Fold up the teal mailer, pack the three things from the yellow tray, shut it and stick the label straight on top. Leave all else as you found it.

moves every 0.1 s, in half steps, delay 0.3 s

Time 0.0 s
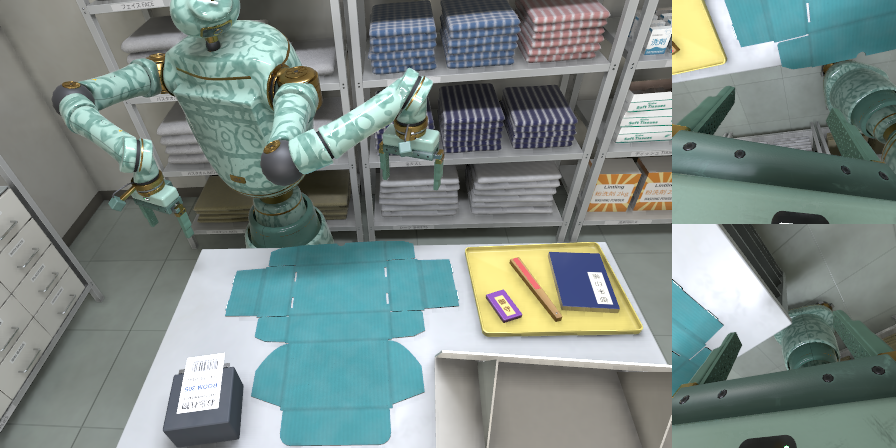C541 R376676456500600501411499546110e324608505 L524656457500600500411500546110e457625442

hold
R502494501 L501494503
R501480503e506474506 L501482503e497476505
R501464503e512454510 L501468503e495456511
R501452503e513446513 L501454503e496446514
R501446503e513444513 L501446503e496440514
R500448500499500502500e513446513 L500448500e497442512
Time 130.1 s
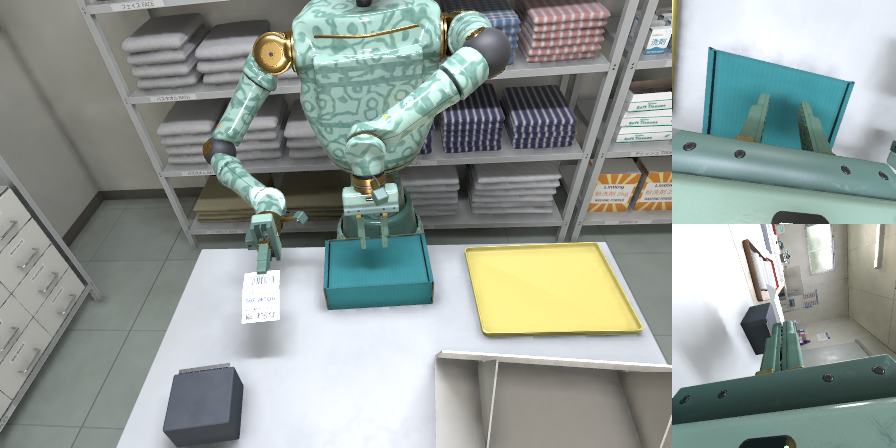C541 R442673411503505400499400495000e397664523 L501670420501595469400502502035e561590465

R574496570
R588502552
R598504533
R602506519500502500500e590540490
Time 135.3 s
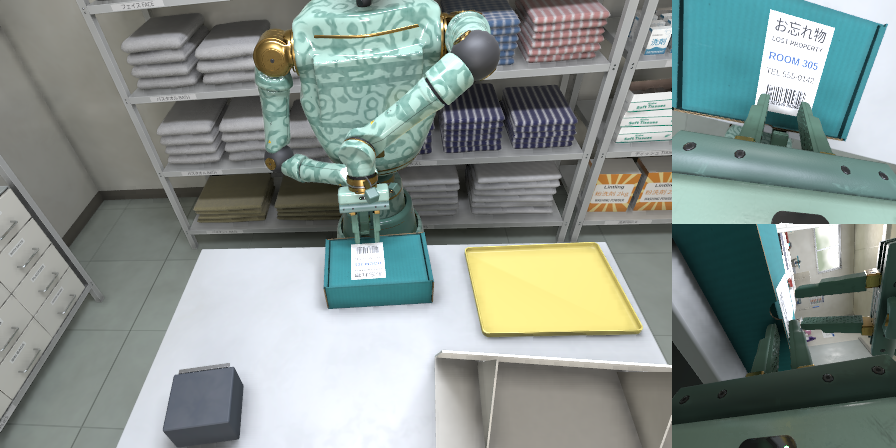C541 R495688449498508400499400492013e433685540 L498681437501595468400501502035e557589466

R436456492526500500500e467492493 L573456490
R433460490526500500500 L570460491
R434462488524500499540 L563466491
R438466488523500501540 L548472493
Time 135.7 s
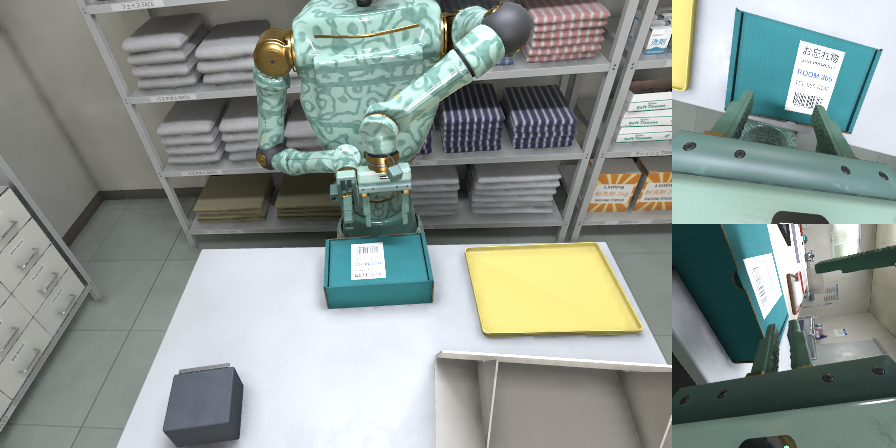C541 R485679450499521402498402479013e426684543 L511667435500595469400501502070e571580468

R446470488522500500540 L535480494
R458476492517500499528 L518490498
R472482496512500500500
R485490497
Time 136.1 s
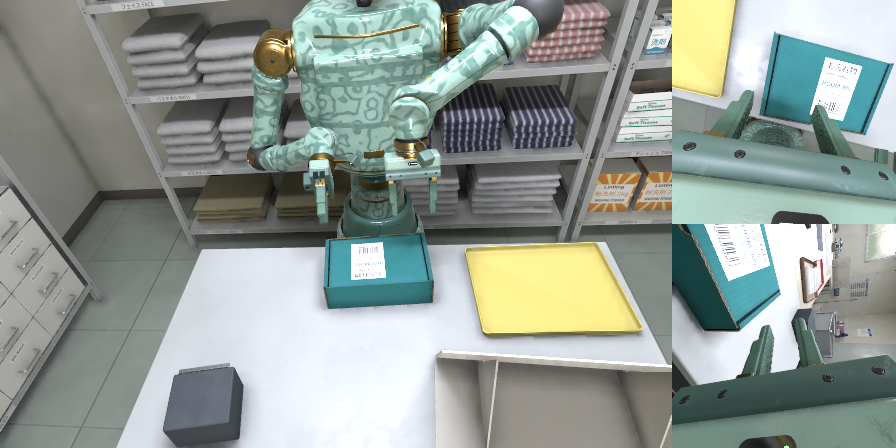C541 R470671447499539408499408461042e421682540 L524660434500595469400501502070e585576472

hold
R500500500
hold
hold
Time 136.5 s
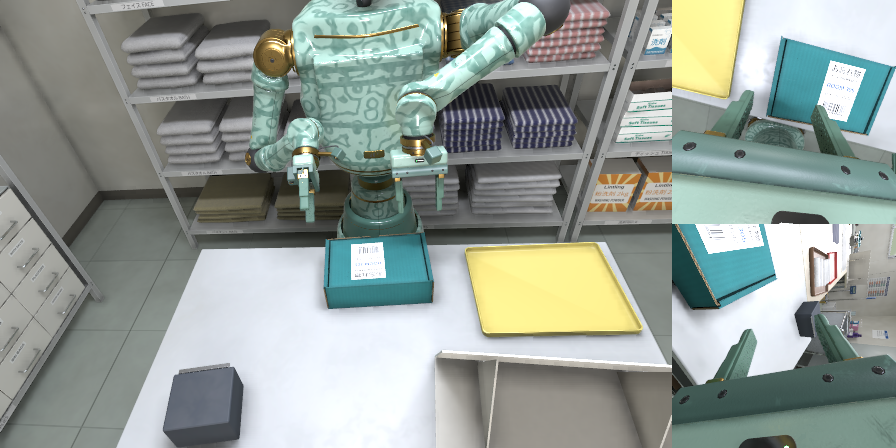C541 R463667446500547412499412453070e421681536 L527658433501595469400501502070e587575473

R502500501501500498500
hold
hold
hold
hold
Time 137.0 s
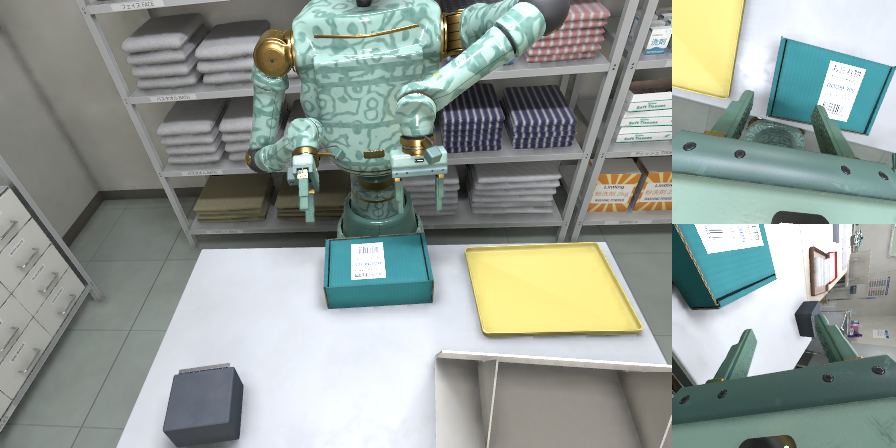C541 R464667446500548412499412452070e421681536 L527658433501595469400501502070e587575473

hold
hold
hold
hold
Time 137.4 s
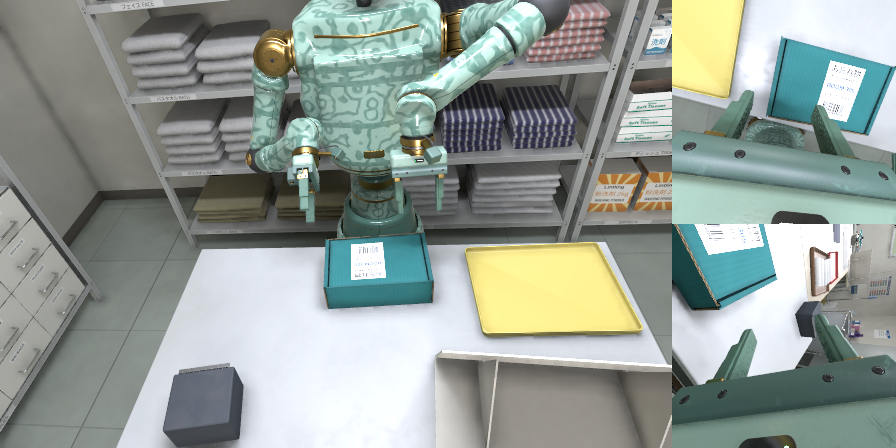C541 R464667446500548412498412452070e421682536 L527659433501595469400501502070e587575473

hold
hold
hold
hold
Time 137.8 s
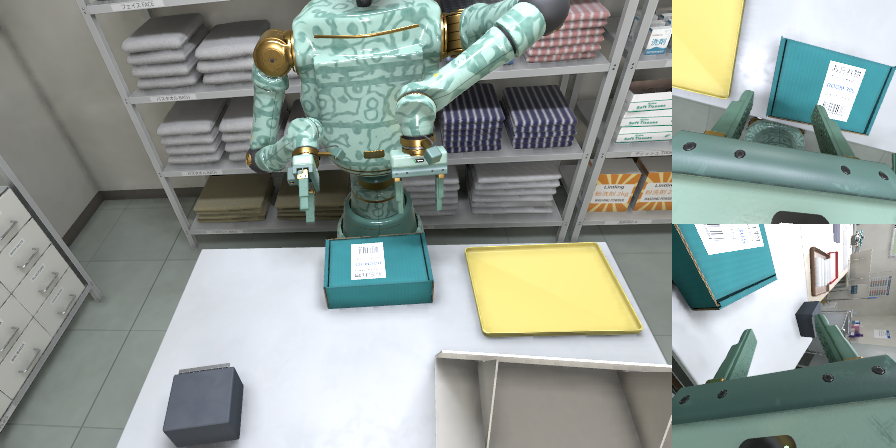C541 R464667446500548412498412452070e421682536 L527659433501595469400501502070e587575473

done
